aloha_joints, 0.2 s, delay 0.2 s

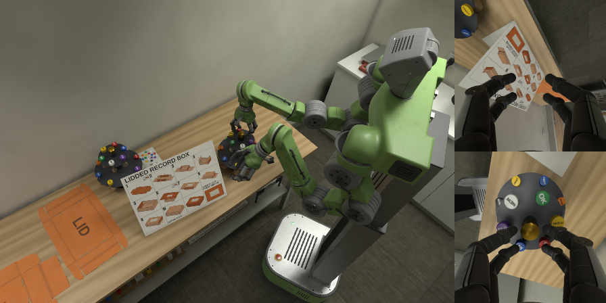R joints -19 5 77 31 61 -148 80, 536 -37 226, -1 0 -100, 100 -1 -1, 39, tips 18 -28 147, 18 28 146, -18 27 146, -18 -27 147. L joints -9 -37 72 107 94 150 55, 439 238 310, 47 30 -83, -55 84 0, 46, tips 19 31 147, 18 -31 146, -18 -31 147, -18 31 146. Torso joints 764. Base. Camera 174 880 1324, 27 -55 -79, -88 -48 4
[-0.152, -0.639, 1.258, 1.866, 1.639, 2.623, 0.954, 0.36, 0.019, 0.031, 0.147, 0.018, -0.031, 0.146, -0.018, -0.031, 0.147, -0.018, 0.031, 0.146, -0.338, 0.089, 1.342, 0.533, 1.056, -2.586, 1.400, 0.31, 0.018, -0.028, 0.147, 0.018, 0.028, 0.146, -0.018, 0.027, 0.146, -0.018, -0.027, 0.147, 0.764, 0.000, 0.000, 0.000]

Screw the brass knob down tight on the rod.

[-0.152, -0.642, 1.269, 1.861, 1.635, 2.628, 0.948, 0.36, 0.019, 0.030, 0.147, 0.018, -0.031, 0.146, -0.018, -0.031, 0.147, -0.018, 0.031, 0.146, -0.346, 0.183, 1.241, 0.543, 1.053, -2.590, 0.437, 0.32, 0.018, -0.028, 0.147, 0.018, 0.029, 0.146, -0.018, 0.028, 0.146, -0.018, -0.028, 0.147, 0.762, 0.000, 0.000, 0.000]
